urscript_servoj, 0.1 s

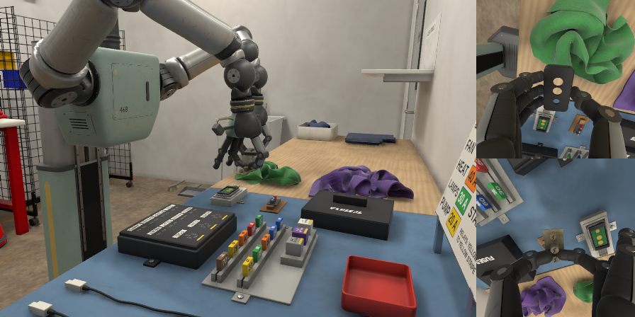R joints 125 20 -119 107 -61 22 19, 519 -70 115, 9 6 -99, -92 40 -6, 5, tips 0 -13 129, 23 94 136, 0 10 131, -23 91 138. L joints 129 39 -120 122 -71 24 -3, 444 192 117, -4 0 -100, 99 14 -4, 36, tips 0 29 145, 23 -24 146, 0 -24 146, -23 -24 146. Torso joints 675. Base. Camera 793 -901 324, -33 92 -20, 94 34 1
servoj([2.1849, 0.3562, -2.0848, 1.8741, -1.0602, 0.3777, 0.3353]) # right
rq_move(245) # right
set_thumb([0.000, -0.013, 0.129]) # right
set_index([0.023, 0.094, 0.136]) # right
set_middle([0.000, 0.010, 0.131]) # right
set_ring([-0.023, 0.091, 0.138]) # right
servoj([2.2445, 0.6797, -2.1006, 2.1275, -1.2413, 0.4256, -0.0567]) # left
rq_move(183) # left
set_thumb([0.000, 0.029, 0.145]) # left
set_index([0.023, -0.024, 0.146]) # left
set_middle([0.000, -0.024, 0.146]) # left
set_ring([-0.023, -0.024, 0.146]) # left
set_torso([0.675])
set_base([0.000, 0.000, 0.0000])

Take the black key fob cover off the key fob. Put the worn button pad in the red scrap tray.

servoj([2.1680, 0.4181, -2.1137, 1.8191, -1.0664, 0.3376, 0.3668]) # right
rq_move(255) # right
set_thumb([0.000, -0.010, 0.128]) # right
set_middle([0.000, 0.006, 0.130]) # right
set_ring([-0.023, 0.095, 0.135]) # right
rq_move(213) # left
set_thumb([0.000, 0.005, 0.137]) # left
set_index([0.023, -0.009, 0.142]) # left
set_middle([0.000, -0.009, 0.142]) # left
set_ring([-0.023, -0.009, 0.142]) # left
